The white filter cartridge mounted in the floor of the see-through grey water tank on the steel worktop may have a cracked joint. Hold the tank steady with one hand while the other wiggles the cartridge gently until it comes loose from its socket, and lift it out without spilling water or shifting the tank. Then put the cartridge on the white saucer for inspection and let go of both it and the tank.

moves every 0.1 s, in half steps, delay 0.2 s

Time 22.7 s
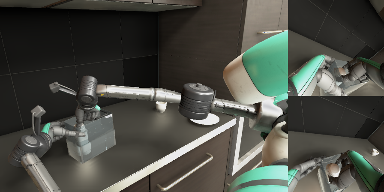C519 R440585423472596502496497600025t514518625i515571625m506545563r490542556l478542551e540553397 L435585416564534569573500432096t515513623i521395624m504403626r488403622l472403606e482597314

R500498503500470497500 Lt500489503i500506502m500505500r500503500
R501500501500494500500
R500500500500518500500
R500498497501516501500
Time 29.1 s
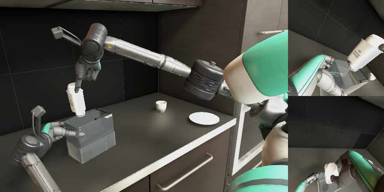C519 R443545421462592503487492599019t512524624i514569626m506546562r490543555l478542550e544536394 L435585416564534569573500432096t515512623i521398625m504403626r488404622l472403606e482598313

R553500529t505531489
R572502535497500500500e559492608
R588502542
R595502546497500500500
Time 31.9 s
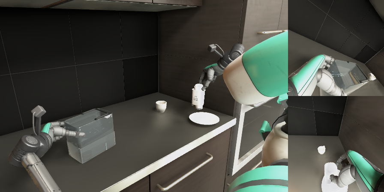C519 R572568486458590493487501599019t515524624i514569626m506546562r490543555l478542550e661566431 L435585416564534569573500432095t514511623i520398625m504403626r488404622l472403606e482598313

R520552508
R509536503
R500518500
hold
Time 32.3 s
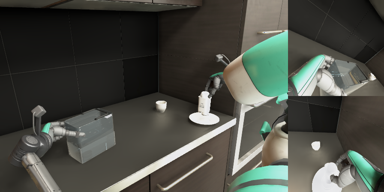C519 R580580490458590493487501599019t514524624i515569626m506546562r490543555l478542550e668569423 L435585416564534569573500432095t514511623i520398625m504403626r488404622l472403606e482598313

hold
hold
hold
hold
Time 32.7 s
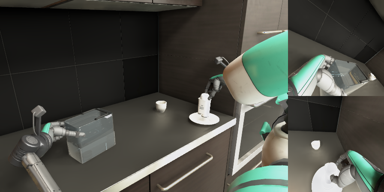C519 R580581490458591493487501599019t514524624i515569626m506546562r490543555l478542550e669569422 L435585416564534569573500432095t514511623i520398625m504403626r488404622l472403606e482598313

hold
hold
R500502500
R499506499
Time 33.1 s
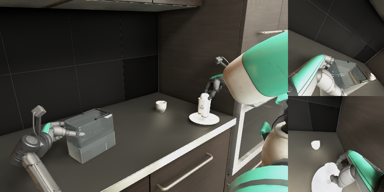C519 R580581490458591493487501599019t514524624i515569626m506546562r490543555l478542550e669569422 L435585416564534569573500432095t514511623i520398625m504403626r488404622l472403606e482598313

R497508497
R497510497
R497510497503500500500
R497510497
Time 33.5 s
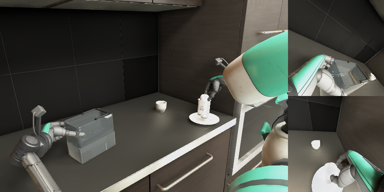C519 R579582490458591493487501599019t514524624i515569626m506546562r490543555l478542550e669569422 L435585416564534569573500432095t514511623i520398625m504403626r488404622l472403606e482598313

R500508497
R501508499
R500508500
R500508500
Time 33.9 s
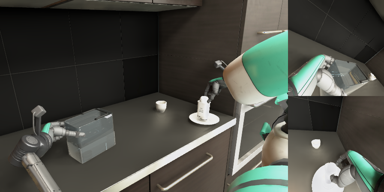C519 R579585489458591495487500599019t514524624i515569626m506546562r490543555l478542550e669569421 L435585416564534569573500432095t514511623i520398625m504403626r488404622l472403606e482598313

R500508500
R500508500
R500498500
hold
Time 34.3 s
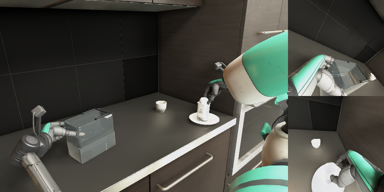C519 R579586489458591495487500599019t515524624i515569626m506546562r490543555l478542550e670569421 L435585416564534569573500432095t514511623i520398625m504403626r488404622l472403606e482598313

hold
hold
hold
hold
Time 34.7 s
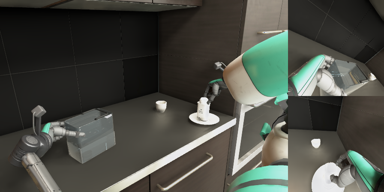C519 R579586490458591495487500599019t514524624i515569626m506546562r490543555l478542550e670569421 L435585416564534569573500432095t514511623i520398625m504403626r488404622l472403606e482598313

Rt503521494i504478493 Lt500491503i501503501m500505500r500503500
Rt501505499i501495499 Lt500498501i500501500m500501500r500501500
Rt500499500i500501500 Lt501500500i500499500m500499500r500499500l500499500
Rt500499500i499501500 Lt500499500i499499500m500498500r500498500l500499499
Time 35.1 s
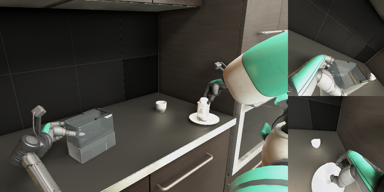C519 R579586489458591495487500599019t514523624i515569626m506546562r490543555l478542550e670569421 L435585416564534569573500432096t514512623i521398625m504403626r488404622l472403606e482598313

Rt500499500i500501500 Lt500499500i500498500m500498500r500498500l500498499
Rt500498500i500502500 Lt500501500m500497500r500497500l500497498
R501500499t500494500i500506500m500499503r500499502l500499501 Lt500504499i500496498m500492499r500491499l500494497
Rt500490500i500510500m500498507r500498506l501498505 Lt501509495i500489493m500486495r500486496l499486491
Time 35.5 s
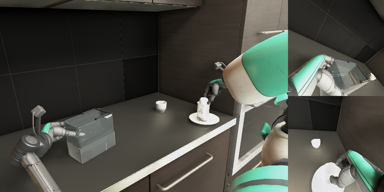C519 R579586490458591495487500599023t514521624i515572626m506546562r490543555l478542550e670569421 L435585416564534569573500432096t514514622i521394624m504401626r488401622l473403606e482598314

Rt501487500i500514500m500498507r500499504l500499504 Lt501514491i500483488m500483492r500483492l499482488
Rt501485500i500516500m500499507r500497504l501498504 Lt503517487i501482485m500486491r500485491l498482485
Rt500485500i500515500m500500505r500499505l500499504 Lt500511490i501488490m500487490r500486490
Rt500490500i500509499 Lt501505496i500495497m500491493r500492494
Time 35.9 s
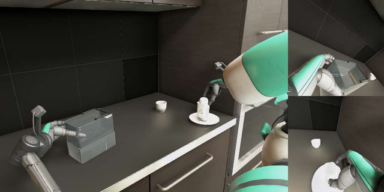C519 R579586489458591495487500599036t514511624i515582626m506543568r490541560l478540554e670569421 L435585416564534569573500432096t515524617i521385619m504387621r487387618l473391599e482598314

Rm500500502r500501503l500501503 Lt498500500r500495496l498495494
Rm500500501r500500502l501500502 Lt499499501r500498498l499496496
hold
Ll499497497
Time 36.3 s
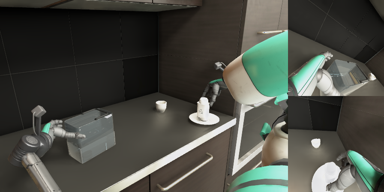C519 R579586489458591495487500599058t515497625i515596625m506543573r490540565l478539558e670569421 L435585416564534569573500432096t516534609i521373610m504374612r487374609l471382591e482598313

hold
hold
R500496500 L497498497
R500484500 L493494490
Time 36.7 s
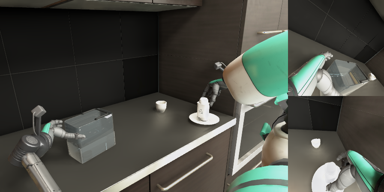C519 R579586489458591495487500599058t515497625i515597625m506543574r490540566l479539560e670569421 L435585416564534569573500432096t515534609i521373610m504374611r487373608l470378587e482598313

R500468500 L483488480
R500446497 L470482468
R500432489 L461474456
R501432470 L460466455
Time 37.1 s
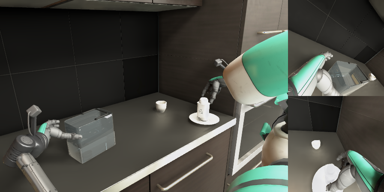C519 R579582489458591495488500599058t515497625i515597625m506543574r490540566l479539560e669568422 L433583413564534569573500432096t515534609i521373610m504374611r487373608l470378587e481597313

R502442458 L466462461
R503462463e496504504 L477470472
R501478476 L486480483
R500492489
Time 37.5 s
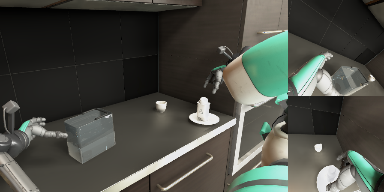C519 R579568483458591495488500599058t515497625i515597625m506543574r490540566l479539560e668567424 L425576404564534569573500432096t515534609i521373610m504374611r487373608l470377587e478590311

hold
hold
hold
hold
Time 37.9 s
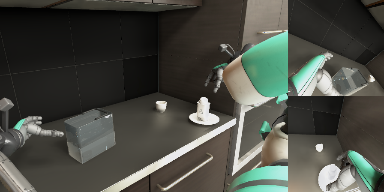C519 R579567481458591495487500599058t515497625i515597625m506543574r490540566l479539560e667568424 L423574403564534569573500432096t515534609i521373610m504374611r487373608l470377587e477589310

hold
hold
hold
hold
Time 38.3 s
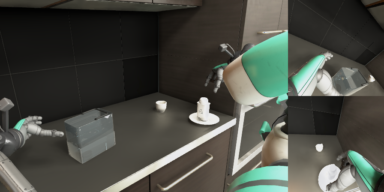C519 R579567481458591495487500599058t515497625i515597625m506543574r490540566l479539560e667568424 L423574403564534569573500432096t515534609i521373610m504374611r487373608l470377587e477589310

hold
hold
hold
hold
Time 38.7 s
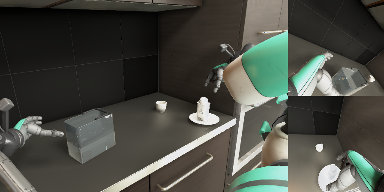C519 R579567481458591495487500599058t515497625i515597625m506543574r490540566l479539560e667568424 L423574403564534569573500432096t515534609i521373610m504374611r487373608l470377587e477589310

hold
hold
hold
hold
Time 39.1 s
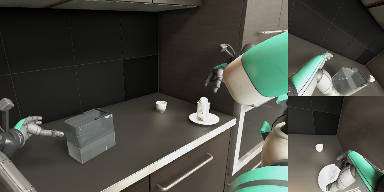C519 R579567481458591495487500599058t515497625i515597625m506543574r490540566l479539560e667568424 L423574403564534569573500432096t515534609i521373610m504374611r487373608l470377587e477589310

done
